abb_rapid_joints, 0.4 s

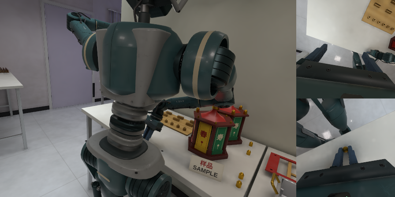R joints 66 3 -110 93 -90 61 108, 225 83 24, -41 15 -90, 35 94 0, 17. L joints -11 117 20 108 -62 88 -155, 378 388 381, 1 -1 -100, 0 -100 1, 110. Torso joints 490. Base. Camera -395 -333 463, 80 54 -27, 58 -81 9
T_ROB_R: MoveAbsJ [66.4,3.4,-110.2,92.8,-90.0,61.4,107.6], vmax, fine, tool0;
T_ROB_R: g_MoveTo 16.9;
T_ROB_L: MoveAbsJ [-11.3,117.2,20.3,108.0,-62.2,87.8,-154.8], vmax, fine, tool0;
T_ROB_L: g_MoveTo 110.0;
Set_torso [490.4];
Set_base [0.0,0.0,0.0];

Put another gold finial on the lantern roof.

T_ROB_R: MoveAbsJ [72.0,8.8,-106.9,101.2,-86.9,64.7,109.7], vmax, fine, tool0;
T_ROB_R: g_MoveTo 0.0;
T_ROB_L: MoveAbsJ [-11.4,117.3,20.4,108.0,-62.1,87.8,-154.8], vmax, fine, tool0;
Set_base [0.1,0.2,0.0];
